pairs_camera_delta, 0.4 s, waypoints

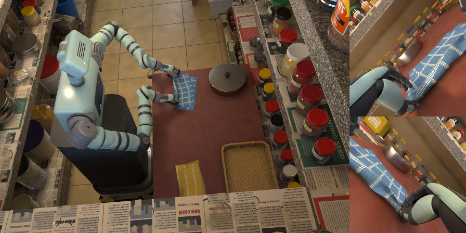R -2 -71 1746, 41 48 78, 91 -22 -34, 0, tips 15 37 102, 17 49 105, 4 49 105. L -4 -245 1852, 41 47 78, -91 22 35, 28, tips 11 -22 104, 17 -61 106, 4 -64 105. Base. Camera 2270, -11 -52 -85

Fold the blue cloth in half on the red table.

R: position x=+0 y=+0 z=+0 grip=+19 thumb thumb_x=-4 thumb_y=-15 thumb_z=+2 index index_x=+0 index_y=+6 index_z=+0 middle middle_x=+0 middle_y=+8 middle_z=-1 | L: grip=+3 thumb thumb_x=+0 thumb_y=+0 thumb_z=+0 index index_x=+0 index_y=+0 index_z=+0 middle middle_x=+0 middle_y=-8 middle_z=+0 | base forward=+0 left=+0 turn_left=+0.0
